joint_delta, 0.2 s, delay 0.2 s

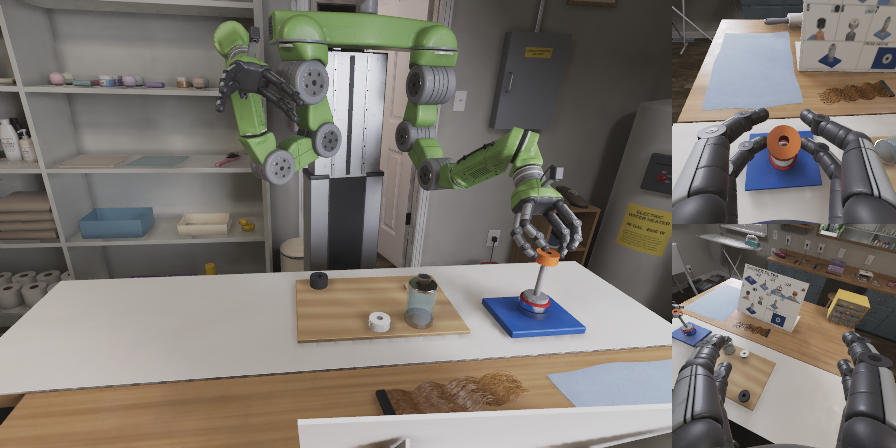R joints 67 -22 80 112 131 -150 131, 378 -345 411, 89 11 -45, 19 -97 15, 126, tips 18 -74 147, 18 74 147, -18 74 147, -18 -74 147. L joints 3 -18 64 76 40 -87 100, 641 168 167, 75 -20 -63, -25 -97 1, 34, tips 18 25 147, 18 -25 147, -18 -26 147, -18 26 147. Torso joints 720. Base. Camera 1125 -434 468, -88 29 -38, 30 95 3

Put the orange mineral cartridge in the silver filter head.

Rt500500500i500500500m500500500r500500500 L497492465499475556466501t500500500i500500500m500507498r500493499 B500500500
